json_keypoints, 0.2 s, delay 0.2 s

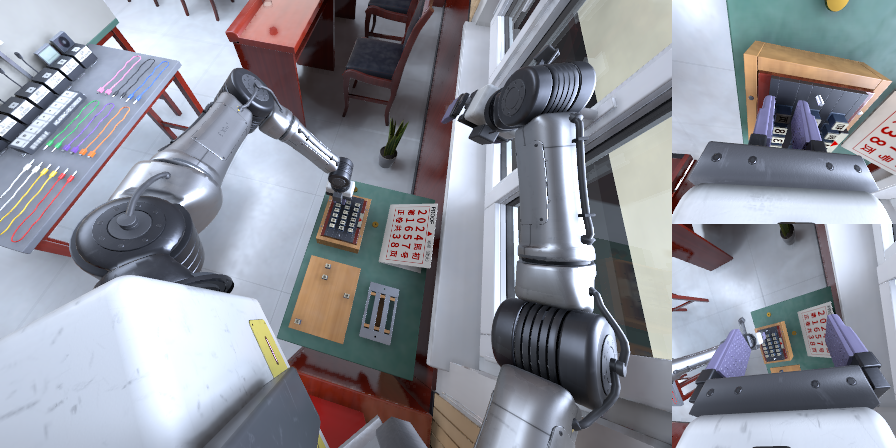R 633 205 517, 35 45 -82, 57 -80 -19, 94. L 433 394 98, 0 0 -100, 66 -75 0, 24. Base. Head 57 68. Camera 191 48 876, 20 31 -93, 84 -54 0
{"right": {"points": [591.0, 151.4, 616.2, 599.8, 250.8, 528.5, 665.3, 160.1, 506.4]}, "left": {"points": [432.4, 393.6, 218.2, 447.4, 376.9, 98.3, 418.3, 410.1, 98.2]}, "base": [0.0, 0.0, 0.000], "head": [0.998, 1.188]}

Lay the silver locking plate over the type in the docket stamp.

{"right": {"points": [591.1, 151.5, 616.4, 599.9, 250.9, 528.7, 665.4, 160.2, 506.6]}, "left": {"points": [419.3, 357.0, 249.9, 431.8, 343.3, 130.0, 407.9, 370.4, 129.8]}, "base": [-0.1, -0.1, 0.000]}
